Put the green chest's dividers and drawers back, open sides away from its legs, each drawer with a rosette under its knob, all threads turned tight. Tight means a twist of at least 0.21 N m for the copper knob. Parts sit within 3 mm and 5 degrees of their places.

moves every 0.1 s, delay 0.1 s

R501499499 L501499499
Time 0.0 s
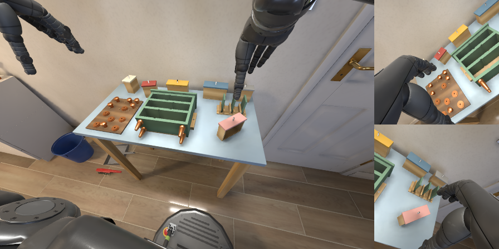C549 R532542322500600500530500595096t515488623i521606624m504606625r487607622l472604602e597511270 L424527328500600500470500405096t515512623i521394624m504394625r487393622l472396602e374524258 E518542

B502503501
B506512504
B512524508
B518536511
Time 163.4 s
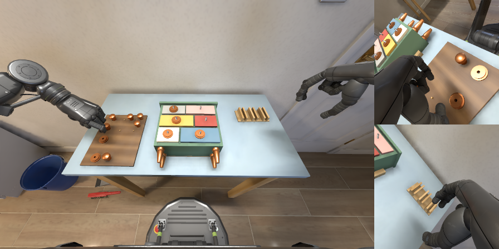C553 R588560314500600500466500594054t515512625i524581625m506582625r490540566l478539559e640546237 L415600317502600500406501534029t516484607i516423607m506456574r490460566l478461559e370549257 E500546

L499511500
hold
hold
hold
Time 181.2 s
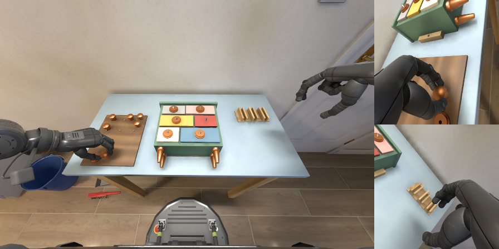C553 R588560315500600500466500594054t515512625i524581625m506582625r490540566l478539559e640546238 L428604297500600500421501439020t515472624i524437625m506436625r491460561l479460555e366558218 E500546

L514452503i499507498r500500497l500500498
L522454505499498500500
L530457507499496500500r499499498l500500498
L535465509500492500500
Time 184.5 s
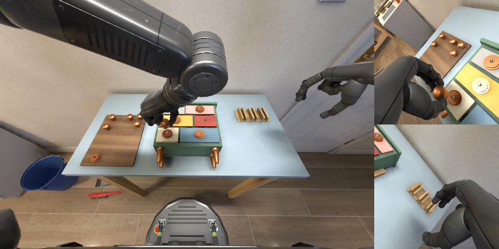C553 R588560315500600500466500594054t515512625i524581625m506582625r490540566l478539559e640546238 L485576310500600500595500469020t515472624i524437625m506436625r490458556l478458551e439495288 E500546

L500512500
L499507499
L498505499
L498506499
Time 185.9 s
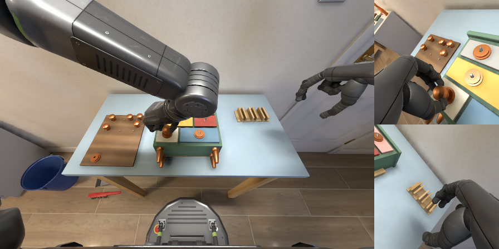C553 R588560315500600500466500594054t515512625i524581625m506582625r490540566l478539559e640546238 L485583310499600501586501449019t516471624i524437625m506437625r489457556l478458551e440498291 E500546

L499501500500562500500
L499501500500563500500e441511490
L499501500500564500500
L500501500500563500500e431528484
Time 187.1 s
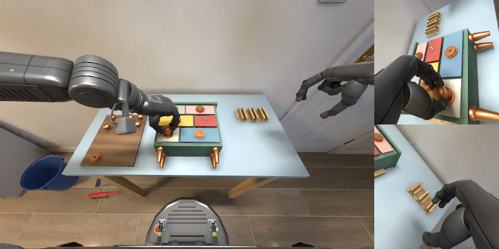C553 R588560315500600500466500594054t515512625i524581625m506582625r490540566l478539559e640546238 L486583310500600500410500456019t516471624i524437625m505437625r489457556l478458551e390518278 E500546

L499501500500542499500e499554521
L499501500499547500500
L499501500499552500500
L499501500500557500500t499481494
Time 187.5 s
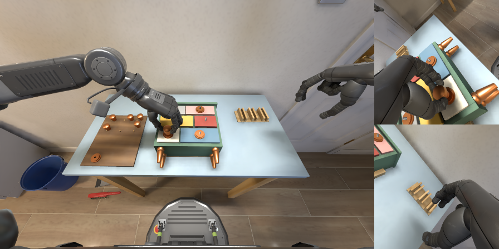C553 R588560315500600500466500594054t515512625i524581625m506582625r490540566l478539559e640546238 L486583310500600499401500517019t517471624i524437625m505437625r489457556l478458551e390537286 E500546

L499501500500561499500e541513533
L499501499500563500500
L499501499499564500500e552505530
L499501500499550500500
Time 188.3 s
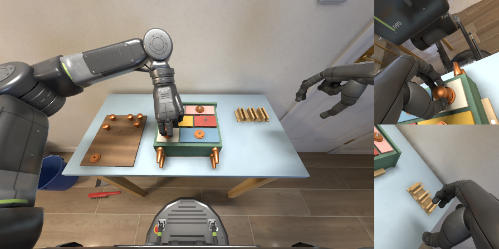C553 R588560315500600500466500594054t515512625i524581625m506582625r490540566l478539559e640546238 L485583310500600499479501598019t516471624i524437625m505437625r489457556l478458551e415543304 E500546

Lt500485496i499508498m501507498
Lt500495499i500503499m500502499
L499501499500496500500t500501500i500499500m500499500
L498501499500489500500t500501500
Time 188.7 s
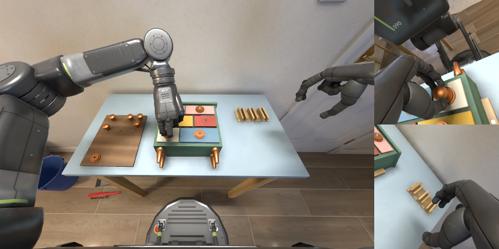C553 R588560315500600500466500594054t515512625i524581625m506582625r490540566l478539559e640546237 L485583310500600499478501598021t516472624i524436625m506436625r489457556l478458551e415543304 E500546

L498501499501471500500t500501500i499498500m500498500e476498489
L499500500501454500500t500502500i500497500m500498500
L499499499501444500500t500503500i500496500m500497500e455492473
L499499499500441499500
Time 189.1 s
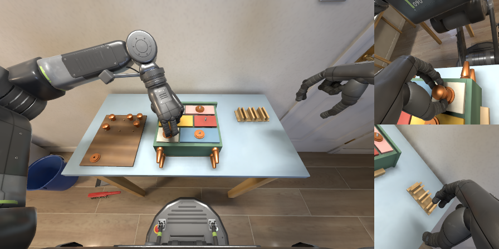C553 R588560314500600500466500594054t515512625i524581625m506582625r490540566l478539559e640546237 L485583310499600499437500577026t516474624i524433625m506434626r489457556l478458551e407543300 E500546

L499498499501441499500t500501500m500498500r500501502l500501501
L499499499501442500500r500500504l501503503e466481468
Re501501500 L500498499501449499500r500501504l500501504e479466471
L500498499500455499500r501503504l500501503e490454474
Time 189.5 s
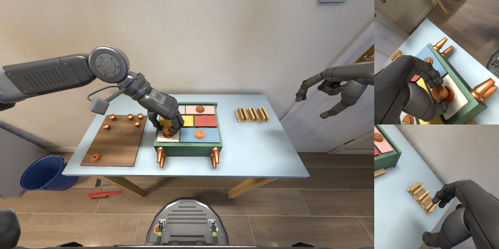C553 R588560315500600500466500594054t515512625i524581625m506582625r490540566l478539559e640546237 L485584310499600500400499507030t515476624i524431625m506431626r490458559l478460553e391538288 E500546

L500498499500459499500r501502504l501501505e499454479
L499499499500461500500r500501505
L499499499500462500500l501500504e509468491
L499500500500462500500
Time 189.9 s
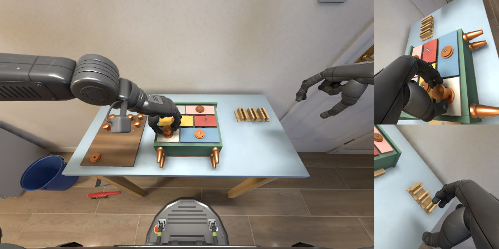C553 R588560315500600500466500594054t515512625i524581625m506582625r490540566l478539559e640546238 L485584310499600500412500452030t515476624i524431625m506431626r490460564l479461558e389521279 E500546

L500499500500459500500r500500501e519482507
L500499500500456499500
L500499500500452499500e536478516
L500499500500447500500
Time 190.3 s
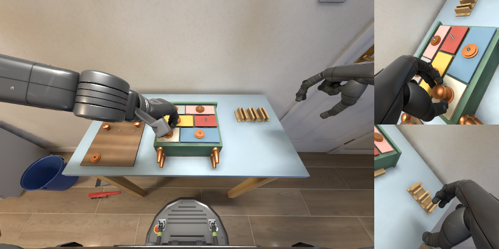C553 R588560315500600500466500594054t515512625i524581625m506582625r490540566l478539559e640546238 L485584310500600500453500412030t515476624i524431625m506431626r490460566l479461560e396512281 E500546

L500499500500443500500e562471519
L500499500500442500500
L499499500500441501500e565481513
L499500500500440501500
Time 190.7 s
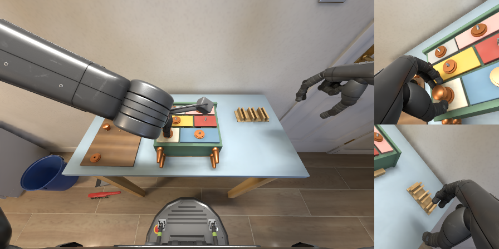C553 R588560315500600500466500594054t515512625i524581625m506582625r490540566l478539559e640546238 L485584310501600500530500405030t515476624i524431625m506431626r490460566l479461560e418502288 E500546

L499500500500441500500e551495508
L499500499499441500500
L499499499500453500500
L499499499500474500500
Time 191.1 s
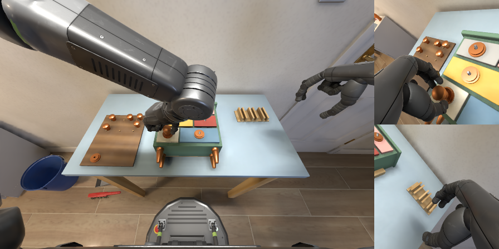C553 R588560315500600500466500594054t515512625i524581625m506582625r490540566l478539559e640546238 L485584310500600500590500457030t515476624i524431625m506431626r490460566l479461560e438499292 E500546

L499499499500492500500
hold
L499500499
hold
hold
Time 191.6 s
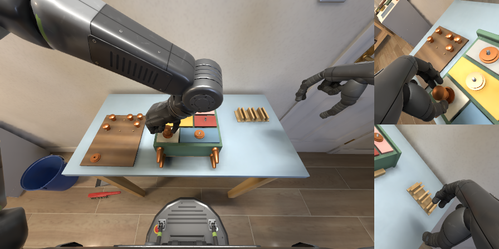C553 R588560315500600500466500594054t515512625i524581625m506582625r490540566l478539559e640546238 L485584310500600500595500470030t515476624i524431625m506431626r490460566l479461560e442500293 E500546

Lt500495500i500505500m501506500
hold
Lt499495500i500506500m500506500
L499499499500501500500t499501500i500506500m500501500
L499499499500504500500t500496499i499502499m500503498
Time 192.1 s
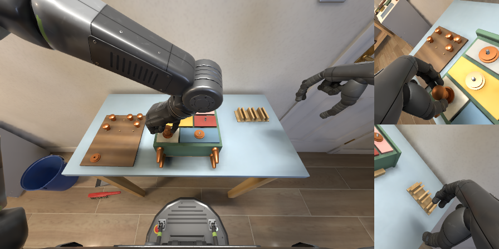C553 R588560315500600500466500594054t515512625i524581625m506582625r490540566l478539559e640546238 L485584310500600500595500470023t515473625i524435626m507435626r490460566l479461560e441500293 E500546

L499499499500508500500t501488497i499505498m500507497r500500498l500500498
L499499500500517500500t502480494i498507497m499509496r500500497
L499499500500528500500t501485496i499506498m499507497r500500497l501500497
L499499500500542499500t500485496i499507498r500500497e474497494
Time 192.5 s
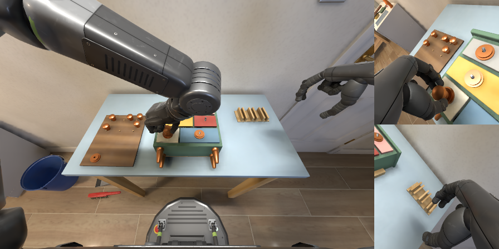C553 R588560315500600500466500594054t515512625i524581625m506582625r490540566l478539559e640546238 L485584310500600500591500458021t516472624i524437625m506437625r490460564l479461558e440500293 E500546

L499499499500554499500m500507497r500500497l501499497
L499499499500560500500t500484496r500500497e450505491
L499499499500562500500t500482495i499508498m500508497r500500497l500500498
L499499500500561500500t500481494i499509497m500509497r500499497l500500498e436520485
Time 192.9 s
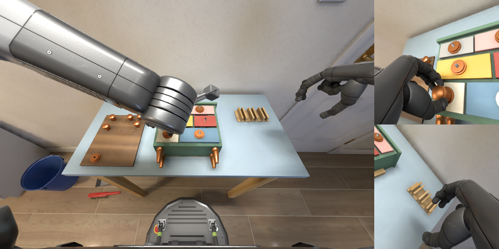C553 R588560315500600500466500594054t515512625i524581625m506582625r490540566l478539559e640546238 L485584310500600500542500409020t516472624i524437625m506437625r490460561l479460555e425500290 E500546

L499499500500560500500t500480494m500510497l500500498
L499499499500555500500m500510496r500499498l500499498e445523479
L499500500500548499500i498509497e458519480
L499499500500543499500
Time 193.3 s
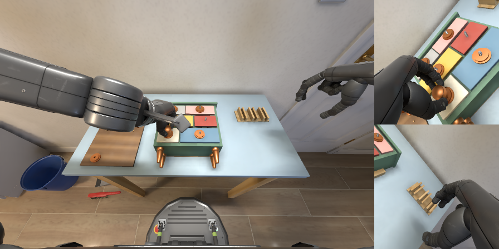C553 R588560315500600500466500594054t515512625i524581625m506582625r490540566l478539559e640546238 L486584310499600500461499408020t516471624i524437625m506437626r490459558l479460552e401509283 E500546

L499499500500541499500r499499499l500499499
L499499500500539499500
L499499500500538500500e487530505
L499499500500539500500t499480493r500498499e491545514
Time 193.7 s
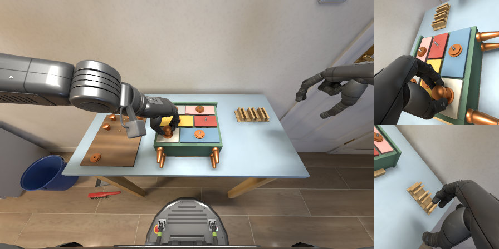C553 R588560315500600500466500594054t515512625i524581625m506582625r490540566l478539559e640546237 L486584310500600500417500444020t516472624i523437625m506437625r490458556l478458551e391517278 E500546

L499500500500541500500e496549519
L498500500500543500500
L499500500500548500500
L499500500500553500500
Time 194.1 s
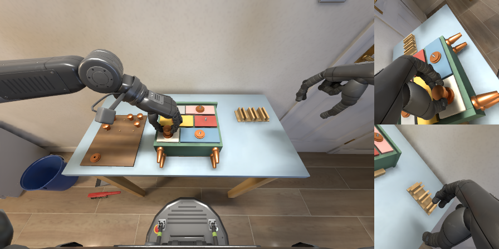C553 R588560315500600500466500594054t515512625i524581625m506582625r490540566l478539559e640546237 L486584310499600500400499497020t516472624i523437625m506437625r490457556l478458551e389534284 E500546

L500500500500557500500e534516531
L500500500500561500500
L500499500500563500500e548505531
L500500499500561500500
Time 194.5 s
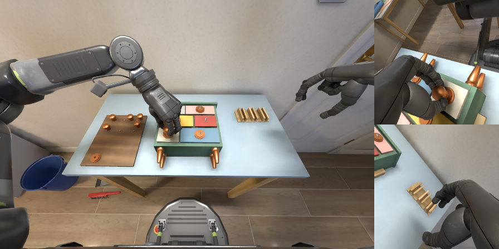C553 R588560315500600500466500594054t515512625i524581625m506582625r490540566l478539559e640546237 L486584310500600500427500568020t516471624i523437625m506437625r490457556l478458551e401542297 E500546

L500499499501543501500t498481494
L499499500501519501500
L498500500501505501500
hold
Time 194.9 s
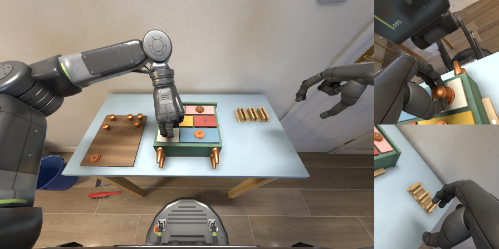C553 R588560315500600500466500594054t515512625i524581625m506582625r490540566l478539559e640546237 L485584310501600499478501598020t516471624i524437625m506437625r490457556l478458551e414543304 E500546

hold
Lt499485496i499508498m500508497
L500499499501499501500t500494499i500503499m500503499
L500499499501496500500t500501500i500499500m500499500
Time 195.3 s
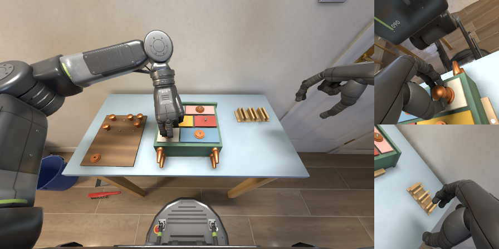C553 R588560315500600500466500594054t515512625i524581625m506582625r490540566l478539559e640546238 L485584310500600500479500598020t515472624i524437625m506436625r490457556l478458551e415543304 E500546

L499499500500489500500t500501500m500499500e491498496
L499499500500471500500t500501500i499498500m500498500
L499499499500454500500t500502500i500498500m500498500e462495480
L498499499501444500500t500503500i500497500m500497500
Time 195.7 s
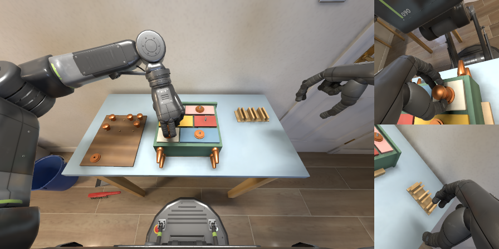C553 R588560315500600500466500594054t515512625i524581625m506582625r490540566l478539559e640546237 L486584310499600500453500588025t515474624i524434625m506434626r490457556l478458551e411542302 E500546

L498498499500442500500e457490470
L499498499500441499500t500501500m500498500r500501502l500501501
L500498499501442499500r500502504l500501504e466478467
L500498498501447499500r500504505l500501503e477473471
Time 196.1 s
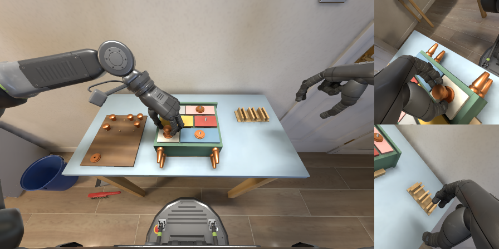C553 R588560315500600500466500594054t515512625i524581625m506582625r490540566l478539559e640546237 L486584310499600500403499526030t515476624i524432625m506431626r490457557l478459552e394539291 E500546

L500498498500453499500i500499500r500501506l501501505e489461475
L499498499500457499500r500500504l500500503e499454478
L499498500500460500500r500499503l500500503
L499499499500461500500r500500502
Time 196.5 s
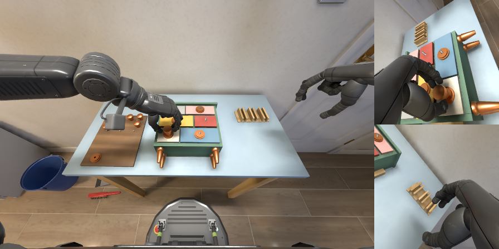C553 R588560315500600500466500594054t515512625i524581625m506582625r490540566l478539559e640546238 L486583310500600500408500461030t515476624i524431625m506431626r490459563l478460557e389524280 E500546

L500499500500462500500r500500502
L499500500500459500500l501500501
L499499500500457500500e529476510
L500499500501453499500
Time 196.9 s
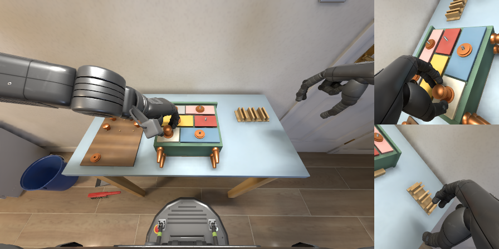C553 R588560315500600500466500594054t515512625i524581625m506582625r490540566l478539559e640546238 L485584310499600499442499419031t515476624i524431625m506431626r490459565l478460558e395513279 E500546

L500499500501448500500l500501501e552470517
L500500500500443500500r500501501
L500499500500441500500e566475514
L500499499500441500500
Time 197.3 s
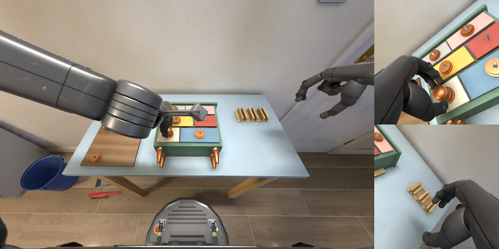C553 R588560315500600500466500594054t515512625i524581625m506582625r490540566l478539559e640546238 L486584310500600500512500401031t515476624i524431625m506431626r490460566l478461559e413502286 E500546

L499499499500441500500e557489508
L499499499499440500500
L499500499499441500500
L499500499499454500500
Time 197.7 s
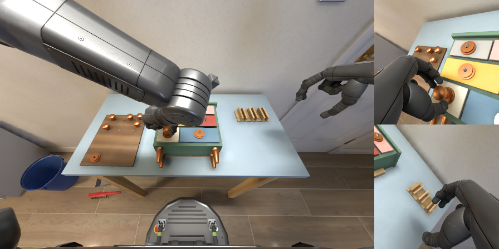C553 R588560315500600500466500594054t515512625i524581625m506582625r490540566l478539559e640546238 L485583310500600500582500442031t515476624i524431625m506431626r490460566l478461559e436497290 E500546

L499500500500477500500
L499500500500493500500
hold
L499499498
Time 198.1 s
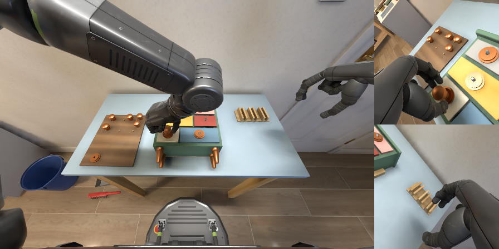C553 R587560314500600500466500594054t515512625i524581625m506582625r490540566l478539559e640546238 L485583310500600500595500470031t515476624i524431625m506431626r490460566l478461559e442498292 E500546

Lt500497500i500503500m500504500
Lt500495500i500505500m500506500
L499499500t500495500i500505500m500506500
Lt500495500i500505500m500506500
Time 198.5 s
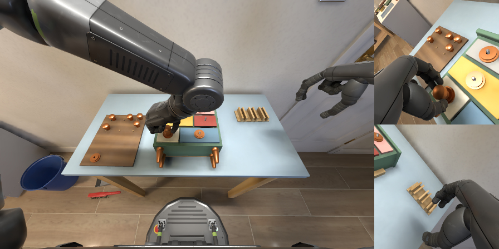C553 R588560315500600500466500594054t515512625i524581625m506582625r490540566l478539559e640546238 L485583310500600500595500470024t515473624i524434625m506435626r490460566l478461559e442498292 E500546

L499499500500501500500t500497499i500502499m500503498
L499500500500504500500t501489497i499505498m500505497r500499498l501500499
L499500500500508500500t502481494i499508497m500508496r500500497l501500497
L499499500500517500500t502479493i498509497m500509496r500500497e494495496
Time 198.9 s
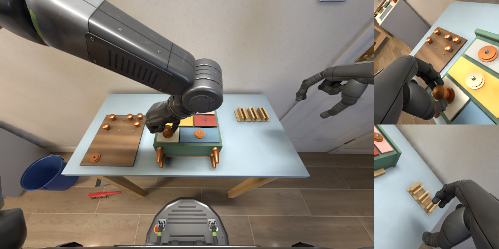C553 R588560315500600500466500594054t515512625i524581625m506582625r490540566l478539559e640546238 L485583310500600500594500466021t515472624i524436625m506437625r490460565l479461559e442498292 E500546

L499499500500527500500m500510497r500500497l501500497
L499499499500542499500m499510496r500500497
L499499499500554499500t501481494r500500497l501499498
L499499500500560499500r500500497l500500498e449505491
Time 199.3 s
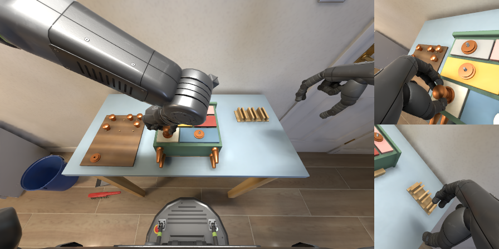C553 R587560315500600500466500594054t515512625i524581625m506582625r490540566l478539559e640546238 L485583310500600500569500428020t516471624i523435625m506437625r490460562l479461555e436497290 E500546

L499500500500561500500
L499499499500561500500r500499497l500500498e435520486
L499499499500560500500
L499499500501554500500e445524481
